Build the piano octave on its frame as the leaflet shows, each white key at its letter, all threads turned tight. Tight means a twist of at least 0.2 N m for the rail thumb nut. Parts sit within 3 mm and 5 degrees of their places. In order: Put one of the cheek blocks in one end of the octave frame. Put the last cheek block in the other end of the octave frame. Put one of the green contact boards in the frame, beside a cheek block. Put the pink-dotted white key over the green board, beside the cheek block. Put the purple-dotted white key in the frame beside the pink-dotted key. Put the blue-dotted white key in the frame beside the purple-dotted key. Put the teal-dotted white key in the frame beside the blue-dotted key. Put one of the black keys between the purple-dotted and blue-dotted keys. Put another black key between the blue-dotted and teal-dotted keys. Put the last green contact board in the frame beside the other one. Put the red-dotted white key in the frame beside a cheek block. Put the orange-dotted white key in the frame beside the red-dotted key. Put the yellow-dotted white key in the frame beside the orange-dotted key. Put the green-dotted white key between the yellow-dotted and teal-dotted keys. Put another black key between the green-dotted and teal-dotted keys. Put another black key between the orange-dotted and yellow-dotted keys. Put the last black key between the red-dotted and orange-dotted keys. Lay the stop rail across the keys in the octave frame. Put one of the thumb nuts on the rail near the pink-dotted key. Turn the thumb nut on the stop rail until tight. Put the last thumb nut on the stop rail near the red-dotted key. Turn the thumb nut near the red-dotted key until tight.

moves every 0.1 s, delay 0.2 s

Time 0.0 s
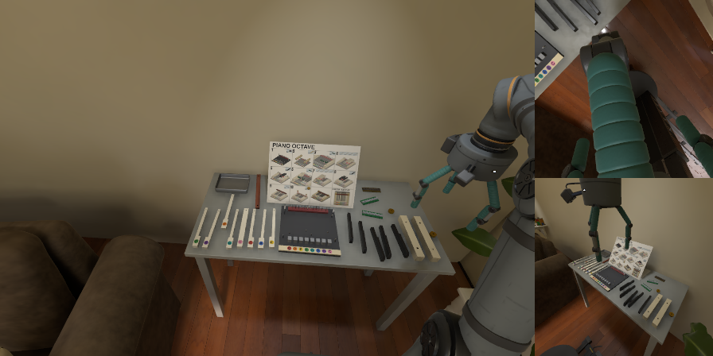C541 R616617358501600501600500491128e592547304

hold
B505500500
B516500500
B532500500
B545500500
B554501500
B556501500
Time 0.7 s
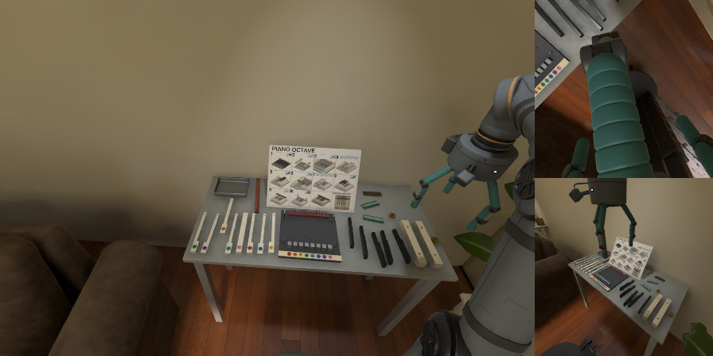C541 R616616358501600501600500491128e592546302

B552500499
B544500499
B532500500
B514500500
hold
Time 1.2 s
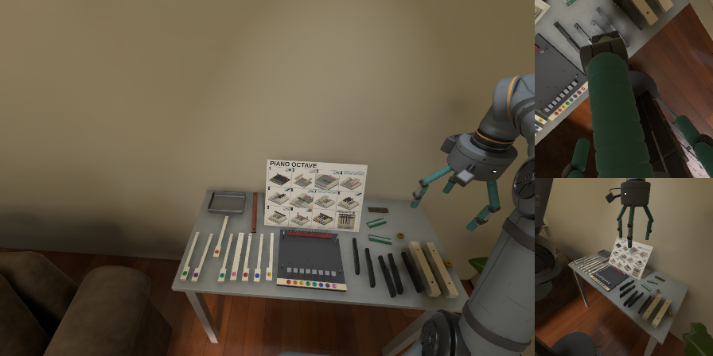C542 R616617357500600500600500491128e591547301

hold
hold
hold
hold
hold
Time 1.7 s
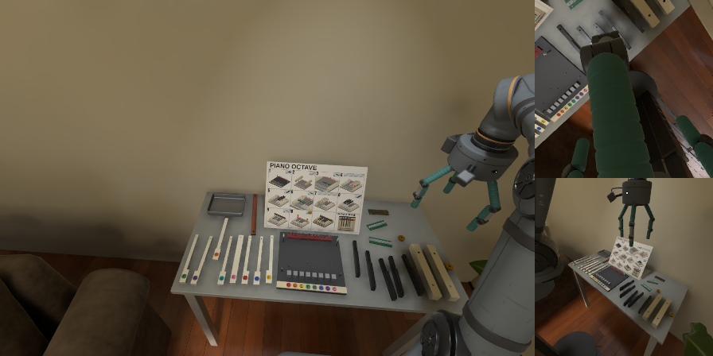C541 R616617358501600501600500491128e592547304

hold
hold
hold
hold
R500505500e500505500
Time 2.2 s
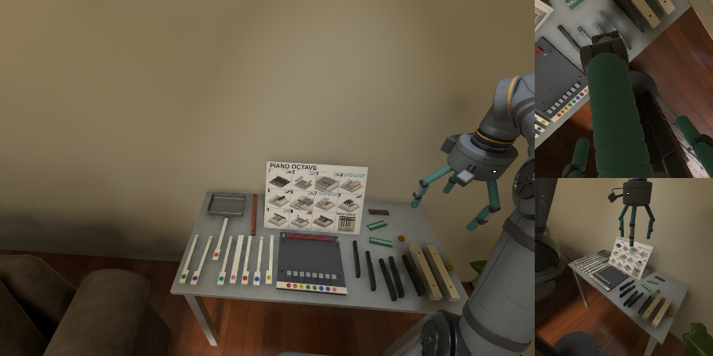C541 R616617358501600501600500491128e592547304

R500512500e500512500
R500519500e500518500
R500525500e500520499
R500525500e500521499
R500522500e500521500
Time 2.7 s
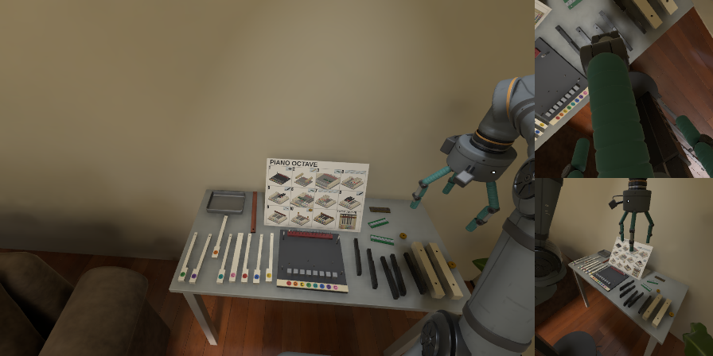C541 R616618358500600501600500491128e592545304

R500521500e500521500
R500521500e500521500
R500519500e500521500
R500520500e500521500
R500519500e500521500
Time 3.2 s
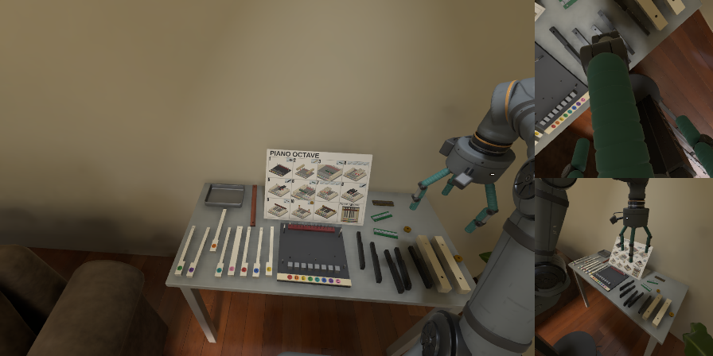C541 R616619358500600501600500491128e592545304

R500513500e500519500
Re499510500
hold
hold
hold
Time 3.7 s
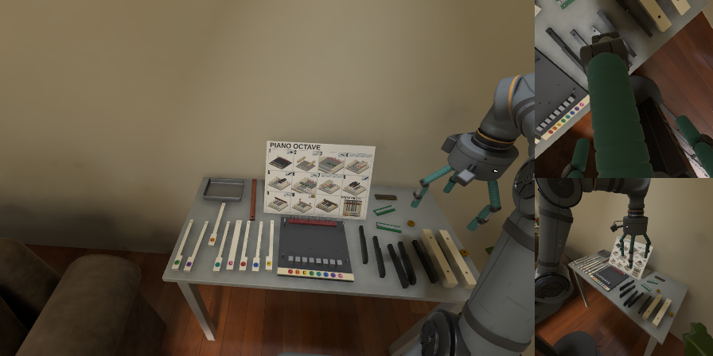C541 R616616358501600501600500491128e592547304

R500501500
R501502500500500500460
R505509502500500500460
R511517505500500500460
R518527508500500500460
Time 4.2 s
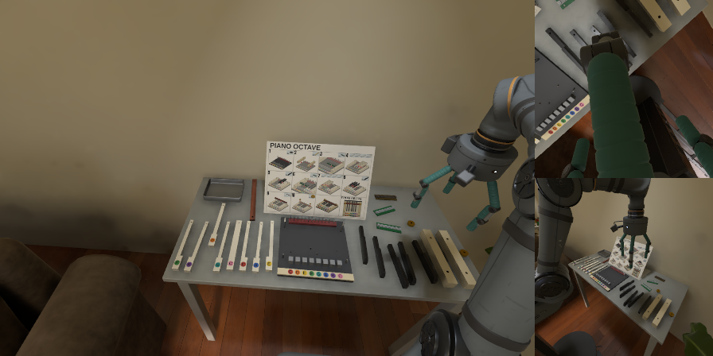C541 R617617358501600501600500491126e592547304

R523534510500500500460
R526539511500500500460
R529542512501500500460
R530543512501500500466
R529543512
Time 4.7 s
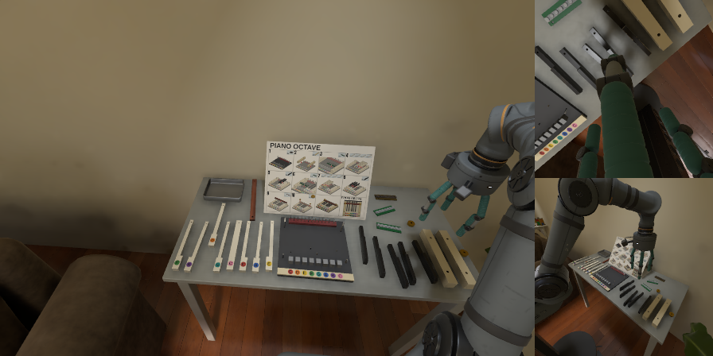C541 R628635363500600499600500491085e599552311

R529543513
R529543514
R529543513
R528542513
R526538512
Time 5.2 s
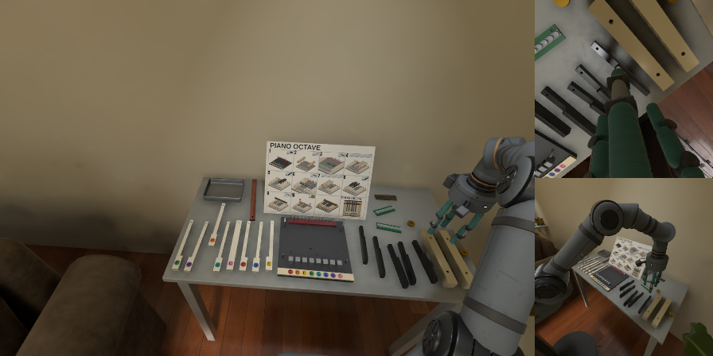C541 R644658369499600499600501491055e611565322

R523533510
R518525508
R513517506
R506508503
R502502501501499499500
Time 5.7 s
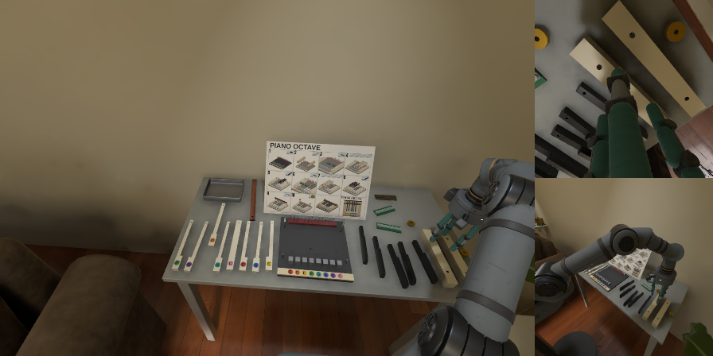C541 R656676374499600500600501491055e620582330

hold
hold
hold
R500502500
R500505500
R500506500
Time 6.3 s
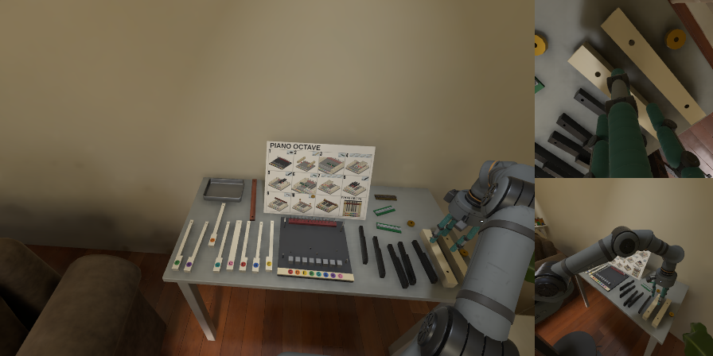C541 R657677374500600500600500492055e621584331

R500506500
R500506499
R500506499
R500505500
R500505500
